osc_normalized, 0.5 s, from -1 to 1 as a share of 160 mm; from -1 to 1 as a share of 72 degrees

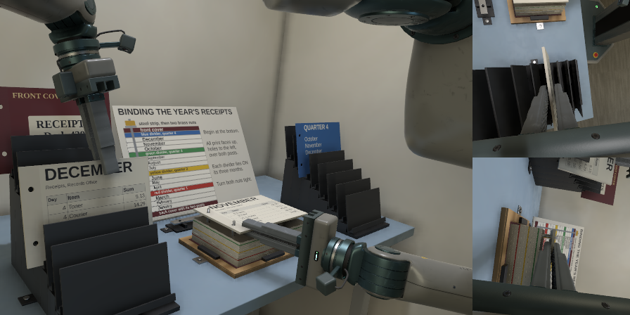R 411 112 81, 93 37 -1, 0 0 100, 4. L 472 377 206, -22 -20 -96, -96 -14 25, 14. Base. Camera -177 580 383, 80 -57 -21, -56 -82 10

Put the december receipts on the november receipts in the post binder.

[-0.005, -0.005, -0.001, 0.002, 0.000, 0.000, 0.79, 0.004, 0.002, 0.010, 0.000, 0.000, 0.000, 1.00, 0.000, 0.000, 0.000]
